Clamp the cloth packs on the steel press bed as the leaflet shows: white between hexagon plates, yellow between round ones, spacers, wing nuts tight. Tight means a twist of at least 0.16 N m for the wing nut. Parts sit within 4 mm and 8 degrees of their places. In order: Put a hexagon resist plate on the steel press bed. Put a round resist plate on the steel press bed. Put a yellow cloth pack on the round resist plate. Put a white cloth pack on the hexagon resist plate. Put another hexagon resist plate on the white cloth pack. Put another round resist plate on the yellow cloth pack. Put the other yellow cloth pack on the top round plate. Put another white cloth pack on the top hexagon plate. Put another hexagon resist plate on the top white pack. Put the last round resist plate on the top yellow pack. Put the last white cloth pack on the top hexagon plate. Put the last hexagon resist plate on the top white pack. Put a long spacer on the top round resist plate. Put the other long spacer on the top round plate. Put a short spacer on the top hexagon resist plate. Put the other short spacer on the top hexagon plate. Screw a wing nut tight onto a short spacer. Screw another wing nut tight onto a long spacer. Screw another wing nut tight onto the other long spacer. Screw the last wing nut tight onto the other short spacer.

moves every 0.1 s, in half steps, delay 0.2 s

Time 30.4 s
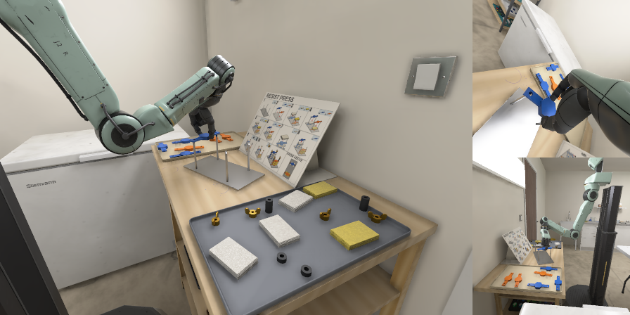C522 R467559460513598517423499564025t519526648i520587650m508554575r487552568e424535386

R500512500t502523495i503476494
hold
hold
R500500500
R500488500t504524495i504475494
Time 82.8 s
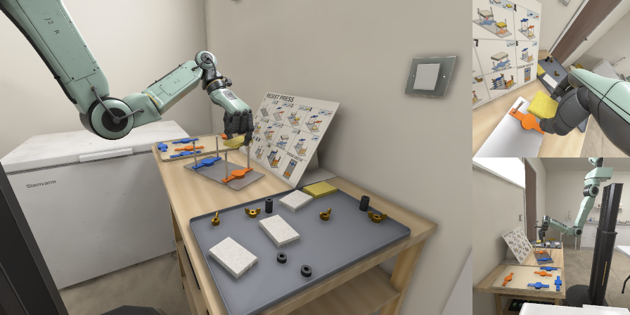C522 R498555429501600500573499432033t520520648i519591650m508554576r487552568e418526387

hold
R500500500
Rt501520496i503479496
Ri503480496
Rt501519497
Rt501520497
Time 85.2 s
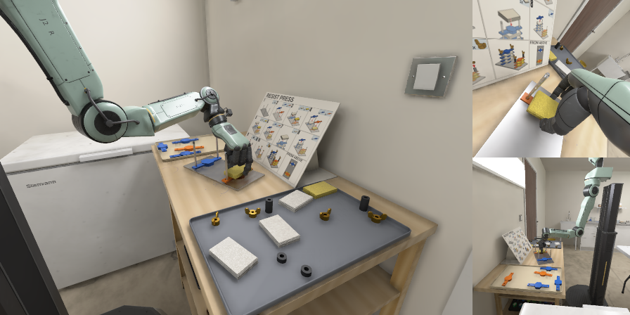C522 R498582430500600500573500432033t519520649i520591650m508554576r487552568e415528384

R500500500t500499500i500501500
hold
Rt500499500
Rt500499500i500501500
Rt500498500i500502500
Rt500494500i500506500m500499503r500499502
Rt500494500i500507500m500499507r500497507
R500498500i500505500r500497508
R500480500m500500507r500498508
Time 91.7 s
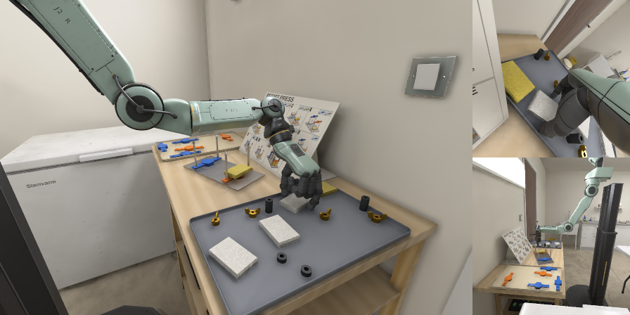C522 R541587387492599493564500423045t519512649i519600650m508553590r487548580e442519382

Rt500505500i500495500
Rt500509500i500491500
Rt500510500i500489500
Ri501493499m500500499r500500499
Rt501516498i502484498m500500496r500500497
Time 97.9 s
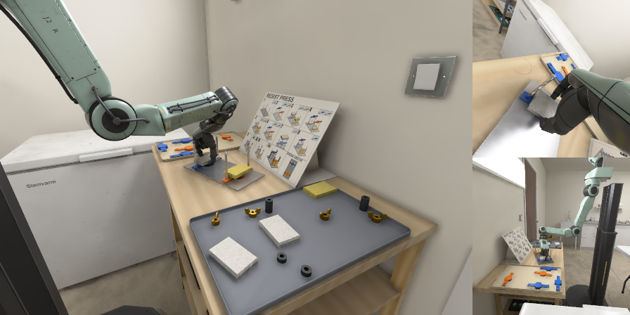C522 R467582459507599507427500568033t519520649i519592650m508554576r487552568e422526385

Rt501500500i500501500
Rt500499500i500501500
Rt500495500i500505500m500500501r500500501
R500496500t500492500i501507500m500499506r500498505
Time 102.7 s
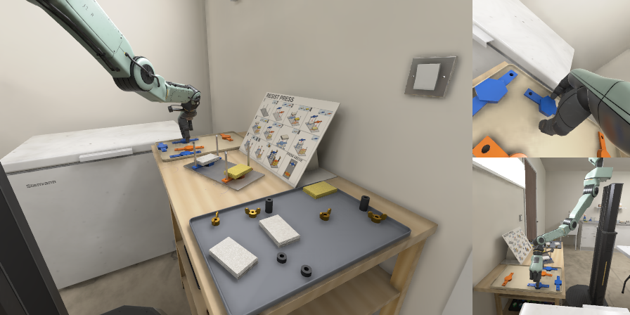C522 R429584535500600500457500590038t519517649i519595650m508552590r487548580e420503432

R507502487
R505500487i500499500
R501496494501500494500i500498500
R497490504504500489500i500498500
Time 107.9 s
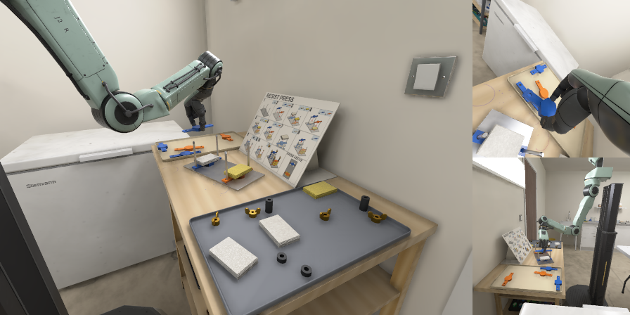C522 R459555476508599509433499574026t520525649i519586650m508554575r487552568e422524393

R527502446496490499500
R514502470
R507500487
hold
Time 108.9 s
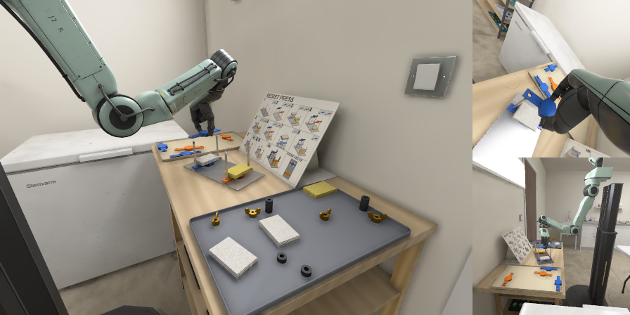C522 R467555459507599508427500568026t520525649i519586650m508554575r487552568e425525387

R500518500
R500510500
R500508500
R500510500
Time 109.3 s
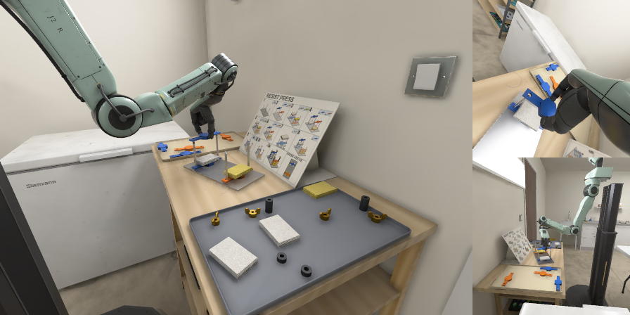C522 R467558459507599508426500568026t520525649i519586650m508554575r487552568e425525387

R500510500
R498508500
hold
hold
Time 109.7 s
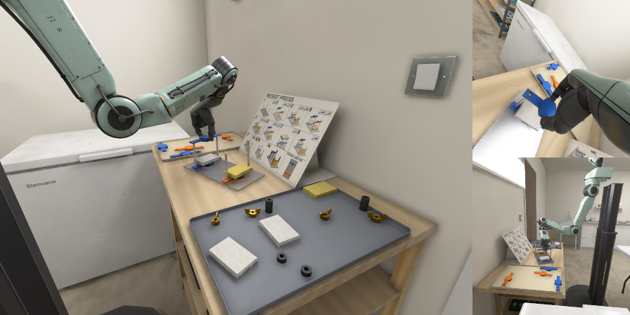C522 R467560459507599508426500568026t520525649i519586650m508554575r487552568e424525386

hold
R500532500
R500564500
R500574500
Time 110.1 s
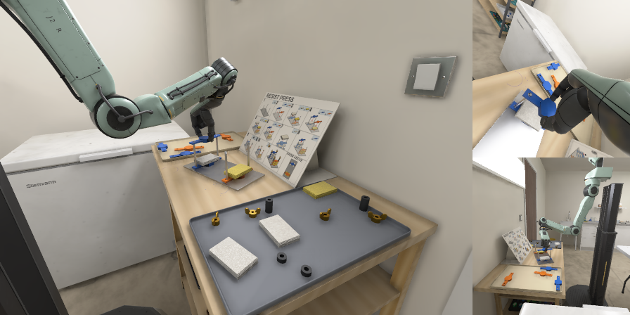C522 R467561459507599508426500568026t520525649i519586650m508554575r487552568e424525386

R500566500
R500548498
R500528498
hold
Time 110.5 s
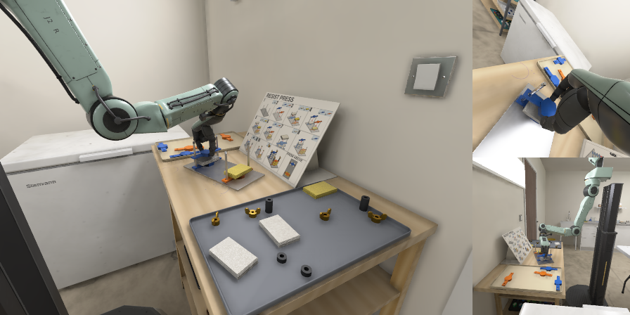C522 R467577459507599508426500568026t520525649i519586650m508554575r487552568e422526385

R498502500
hold
hold
Rt501517497i503483497
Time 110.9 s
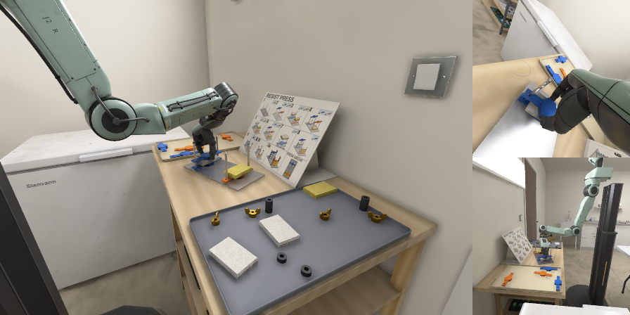C522 R467579459507599508426500568026t520525649i519586650m508554575r487552568e422526384

R500500500t500506499i501494499
Rt500499500i500501500
R502500500
Rt500499500
Ri500501500
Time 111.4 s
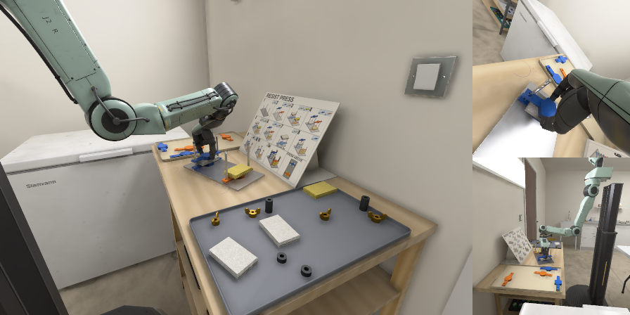C522 R467579459507599508426500568028t519524649i520587650m508554575r487552568e422526384

Rt500497500i500502500
Rt500494500i500507500m500499504r500498503
R500496500t500492500i500509500m500498508r500499506
R500472500t500495500i500506500m500498509r500499506
R498440502m500499508r500499507
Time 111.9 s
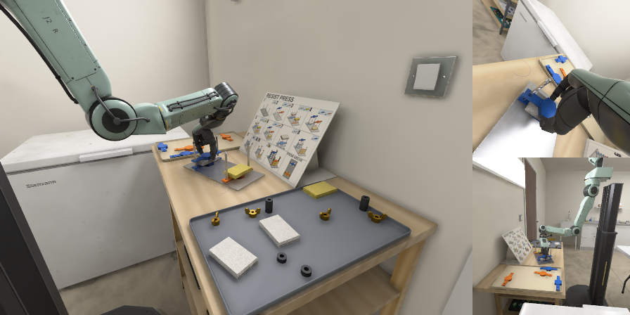C522 R467579459507599508426500568031t519521649i519590650m508554576r487552568e422526385

R493408513500508502500m500500506r500498505
R486394530497516504500r500498505
R469420561495524503500m500501502
R452462594495530505500
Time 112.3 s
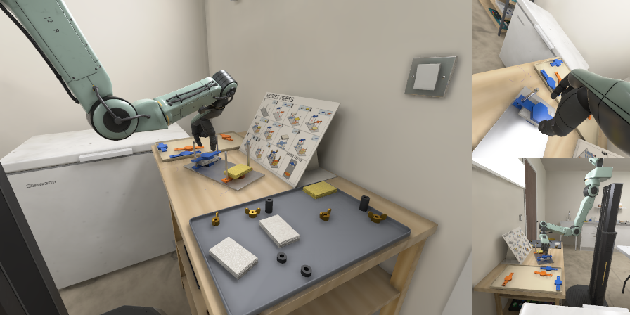C522 R467570460507599508427500568040t519515649i519597650m508552586r487550576e422526385

R442504613497532505500m500500501
R442532615499532506500
R443546611499534506500
R446552605501534504500
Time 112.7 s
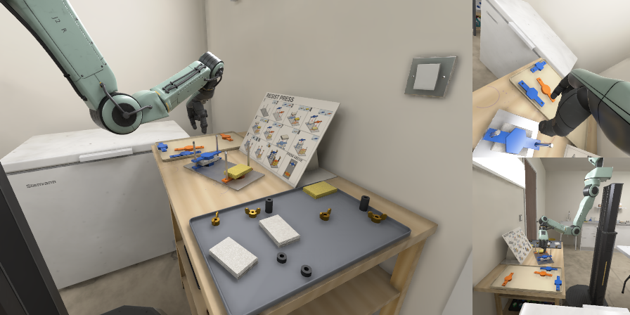C522 R459556475506600503441501581041t519515649i519597650m508553589r487548580e421524392

R450556596501530504500
R457554583501526504500
R470548555504522503500
R487542524504516501500
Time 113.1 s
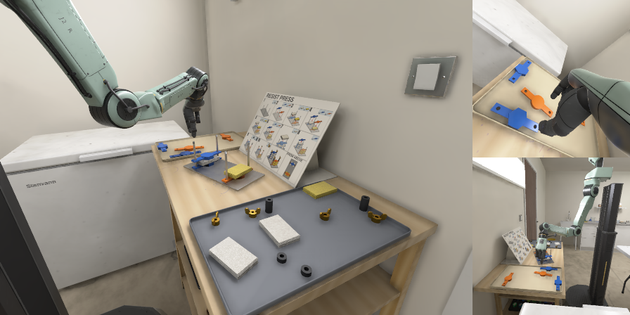C522 R445568501501600499465501594040t519515649i519597650m508552590r487548580e418522401

R495528505
R498512502
hold
hold
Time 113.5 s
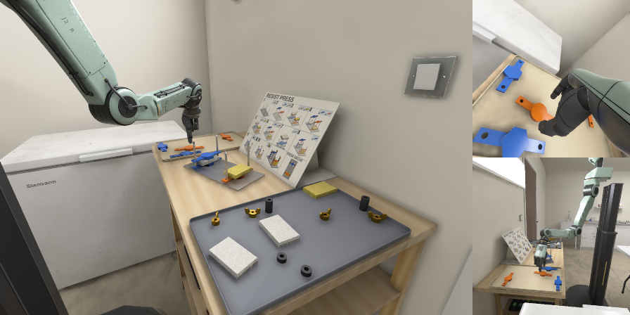C522 R441576508500600499477501597040t519515649i519597650m508552590r487548580e416522403

hold
hold
R500500498
hold
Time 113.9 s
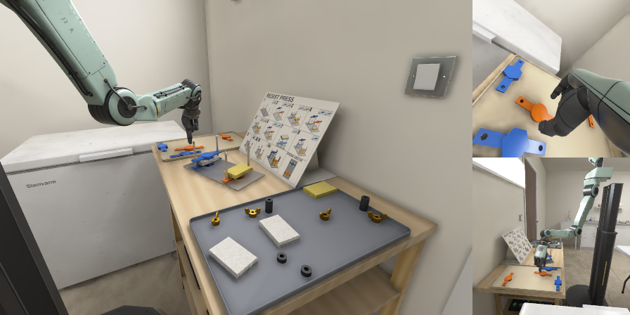C522 R440577509500600500477500597040t519515649i519597650m508552590r487548580e415522403

hold
R498516500
R495530497
R493530496500502500500
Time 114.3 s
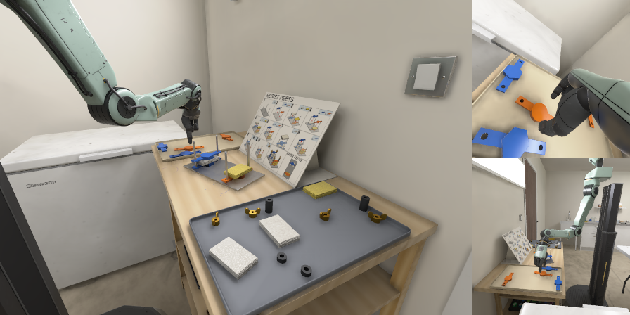C522 R440577508500600500477500597040t519515649i519597650m508552590r487548580e415522403

R495524497
R496522497
R498522498
R500520500
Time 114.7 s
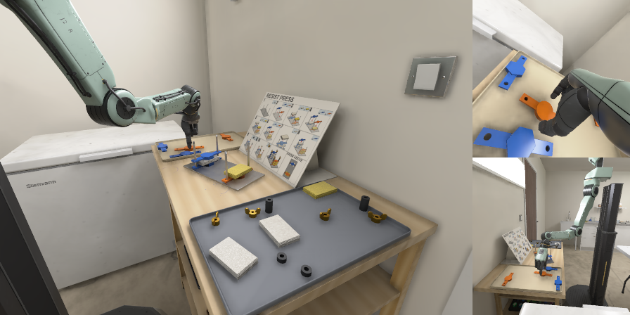C522 R439583508500600500477500597040t519515649i519597650m508552590r487548580e415523402

R502514500
R500506500
hold
R500500500
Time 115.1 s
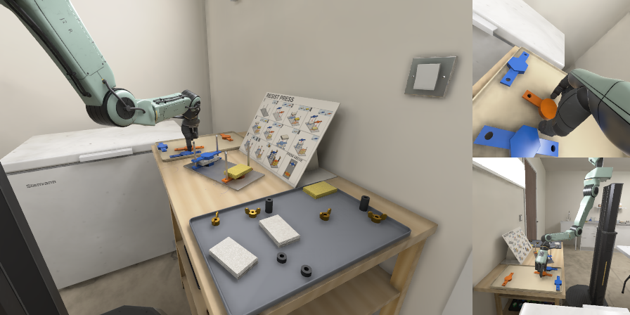C522 R439587508500600500477500597040t519515649i519597650m508552590r487548580e415523402

hold
Rt500502500i500498500
Rt500505500i500495500
Rt500509500i500491500
Rt500511500i500489500
Rt500503500i500496500
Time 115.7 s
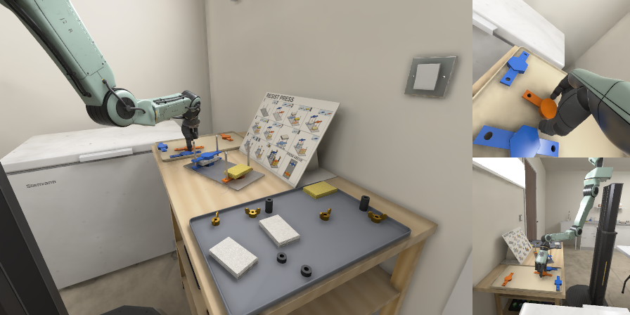C522 R439587508500600500477500597036t520518649i519594650m508552590r487548580e415523402

Rt501510498i502489498m500500497r500500498
Rt502520496i503479495m500499496r500500496
Rt502526494i504475494
Ri503476494m500500496r500500496
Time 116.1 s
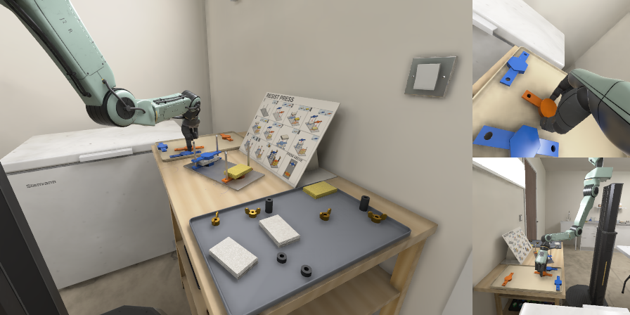C522 R439587508500600500477500597027t520524649i520588650m508552588r487548579e415523402

Rt502527493i504473493m500500496r500500497
Rm500500496r500500497
Rm500500496r500501497
hold
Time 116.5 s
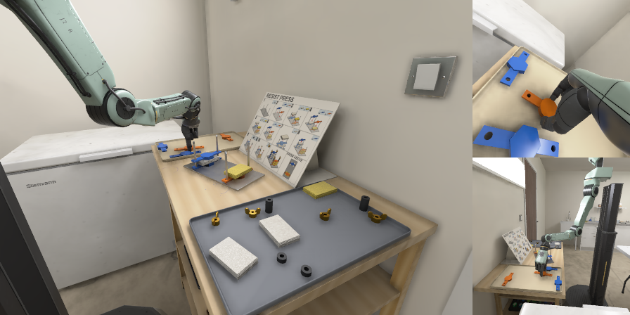C522 R439587508500600500477500597025t520525648i520587650m508552583r487548574e415523402

R500494500m500500496r500501497
R500464498500504500500
R506432493500512500500t502526494i503473493m500501498r500501497
R517422479500532500500
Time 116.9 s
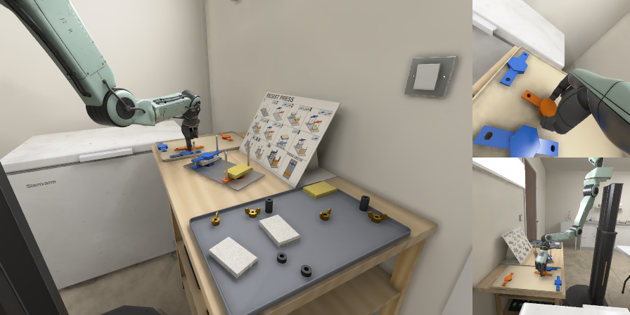C522 R439587508500600500477500597025t520525648i520587650m508552579r487549571e415523402

R526426464498552500500i503474493m500502499r500501498
R532428453498562500500
R542430443500570500500t502524494i504476494m500501499r499501499
R553436431498574500500t502523495
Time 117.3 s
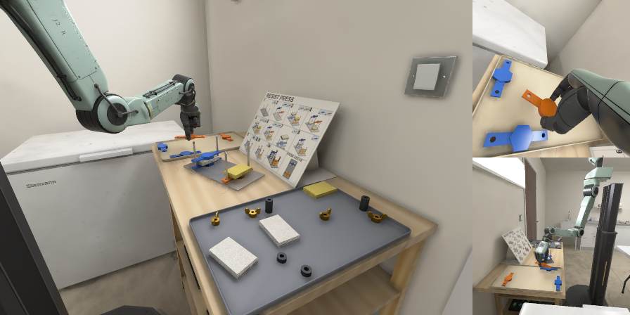C522 R443569502500600500507500600026t520525649i519587650m508553577r487551568e412525396

R561446419498580500500
R572458407498588500500
R578478398498592500500
R581492392498592500500
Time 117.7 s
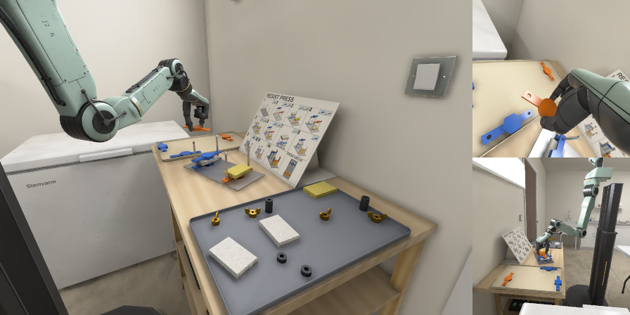C522 R454557489500600501554500584027t520525649i520587650m508554576r486551567e407528387

R581500392496592499500
R581502392496592499500
R581502392496592499500
R581502392496592499500
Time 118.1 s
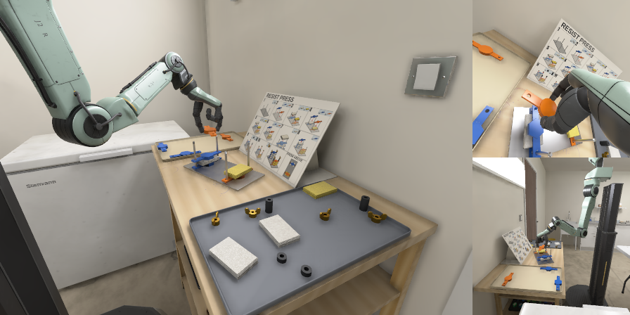C522 R473555463499600501598501522027t520525649i520587650m508554576r486551567e406529382

R576502397496588499500
R570500406496580499500
R556500426496564499500
R539500449496546499500
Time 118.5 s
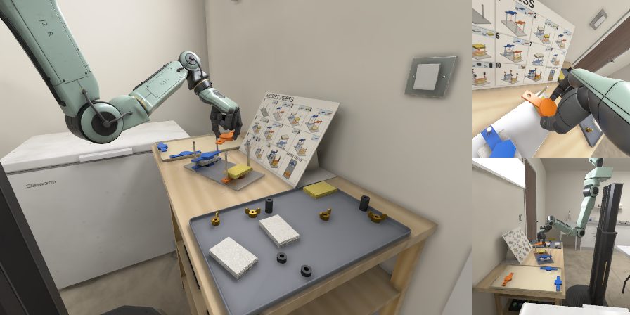C522 R488555443499600502593501463027t520525649i520587650m508554576r486551567e412528384

R522500470496528499500
R511500486
hold
hold
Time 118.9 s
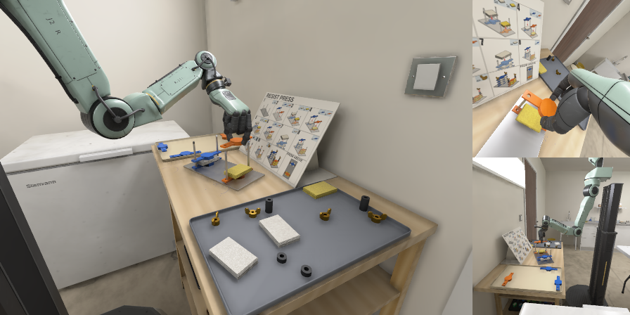C522 R498555431500600501573501432027t520525649i520587650m508554576r486551567e418526388

hold
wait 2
R498510498500502500500
R498518498500504500500
R498518498
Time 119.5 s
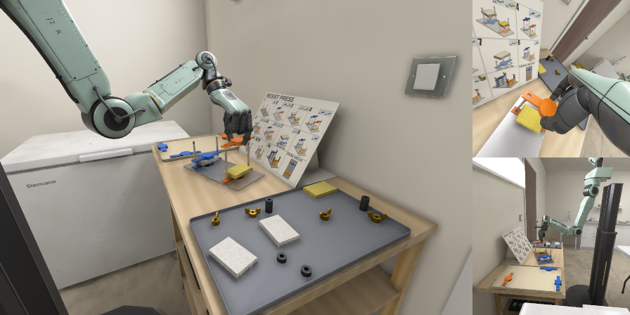C522 R498555430500600500573500432027t520525649i520587650m508554576r486551567e418526388

R500510500
R500508500
R500510500
R500510500
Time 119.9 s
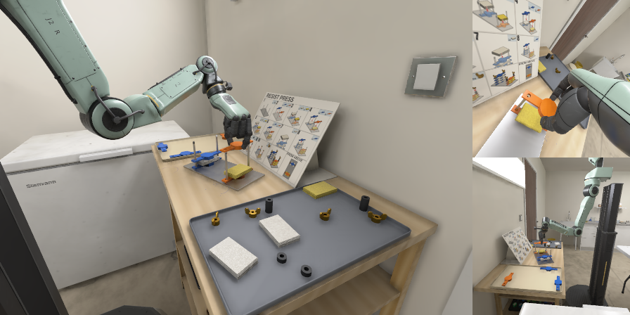C522 R498559430500600500572500430027t520525649i520587650m508554576r486551567e418526387

R500506500
R500502500
hold
R500500500
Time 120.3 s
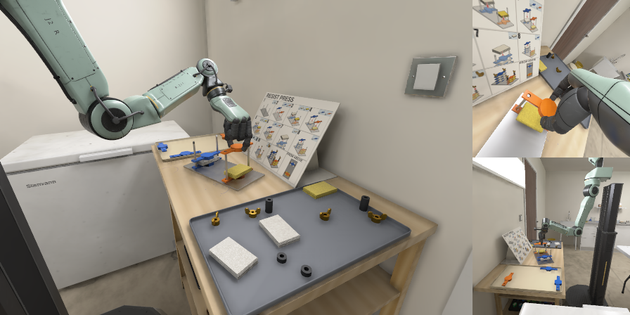C522 R498560430500600500572500430027t520525649i520587650m508554576r486551567e417527387

hold
R500506500
R500532500
R500562500
R500572500
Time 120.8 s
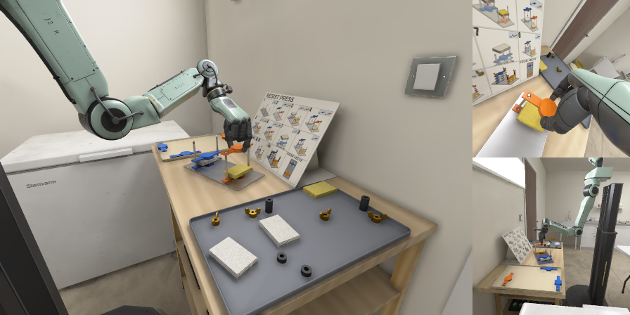C522 R498562430500600500572500430027t520525649i520587650m508554576r486551567e417527387

R498566500
R498546500
R500526500
R500510500
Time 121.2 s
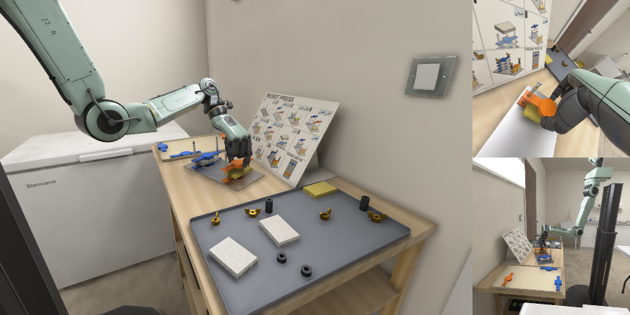C522 R498577430499600499572500430027t520525649i520587650m508554576r486551567e416527385

hold
Rt502524494
hold
Rt502518496i502482496
Rt501506499i501494499
R500498500t500499500i500501500
hold
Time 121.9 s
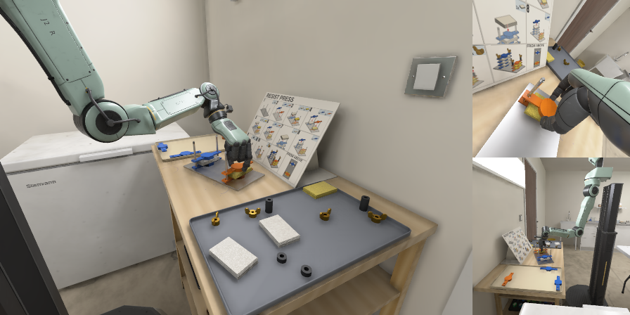C522 R498579430500600500572500430028t520524648i520588650m508554576r486551567e415527385

Rt500499500
Ri500501500
Rt500497500i500502500
Rt500493500i500507500m500499504r500499504
Rt500490500i500510500m500500507r500499506
R500498500t500490500i500511500m500500507r501499506
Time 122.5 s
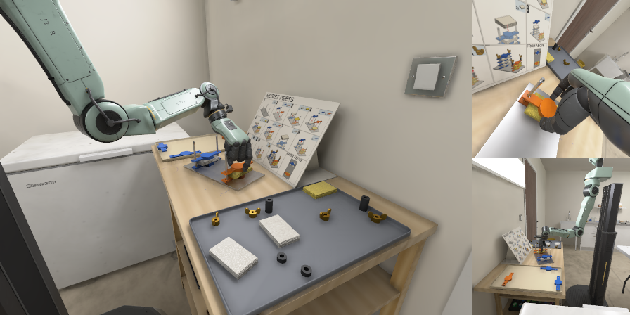C522 R498579430500600500572500430031t520522649i520590650m508554576r486551567e415527385

R500472500i500506500m500500507r501499507
R500440498m500499506r500499506
R511410494500488500500m500499505r500499505
R527394487500474500500r500499503
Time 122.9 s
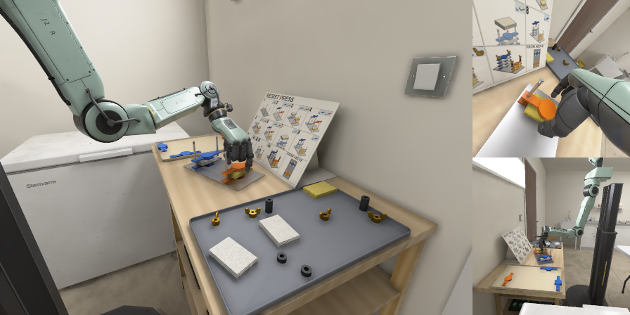C522 R498576430500600500572500430047t520511649i520602650m508553584r487550574e415527385

R561418472500460500500m500500502
R595460456500450500500
R613498445498444500500
R616522444498444500500
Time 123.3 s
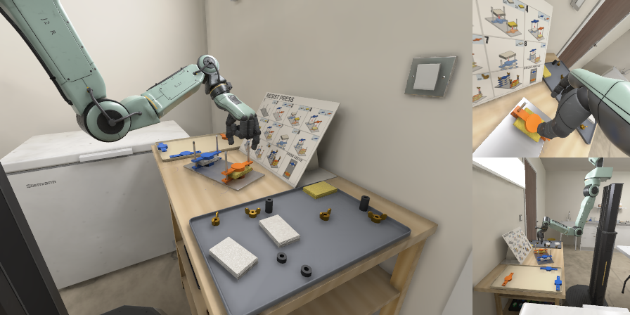C522 R505557427500600500583500445048t520510649i520602650m508552589r487548579e418527384

R611534445500446498500
R606536448503446496500
R602538449503448496500
R602536449501452496500
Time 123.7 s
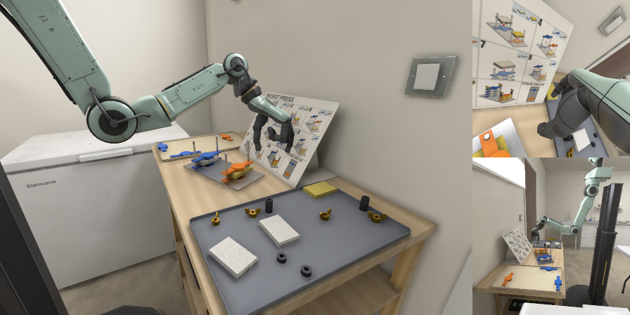C522 R529560416498600499599502484048t520510649i520602650m508552590r487548580e426526380

R595536452501454496500
R584538458503458496500
R568540465503464496500
R541538478501472496500
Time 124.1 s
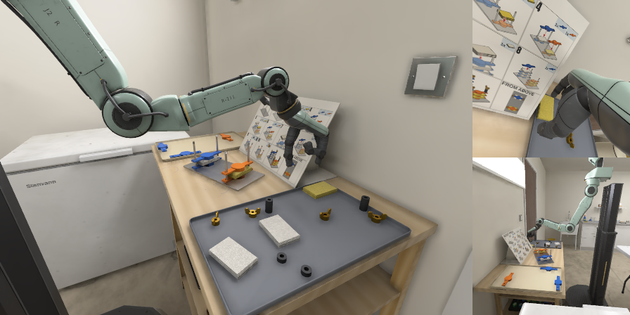C522 R551568406498600499598502522048t520510649i520602650m508552590r487548580e441521375

R516532491500482498500
R502522498500492498500
R500508498500498498500
R500504500
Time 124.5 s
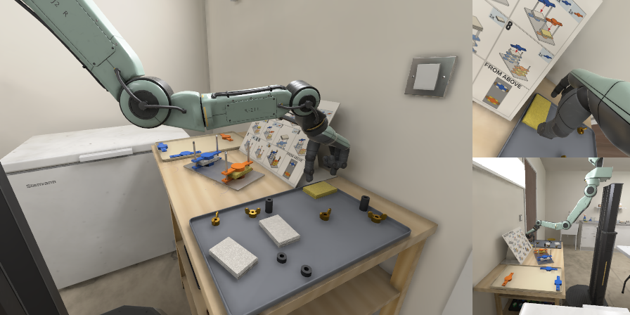C522 R561575401499600500590501543048t520510649i520602650m508552590r487548580e451515372

hold
hold
hold
hold
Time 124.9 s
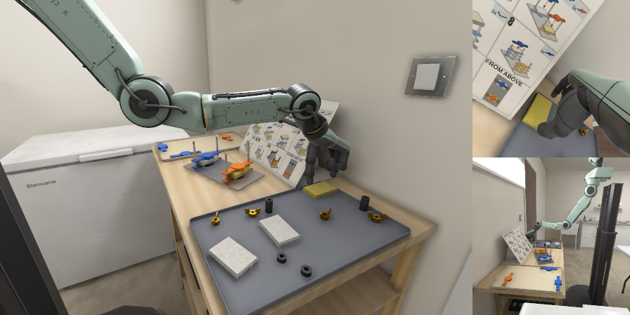C522 R562577401500600500590500544048t520510649i520602650m508552590r487548580e452515372

R500518508
R503534513500498500500
R504534511
R501522504
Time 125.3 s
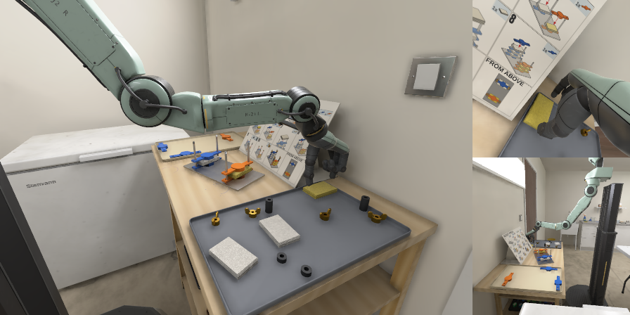C522 R562579402500600500590500544048t520510649i520602650m508552590r487548580e452515372

R500514500
R498508498
R495502497
R491500496
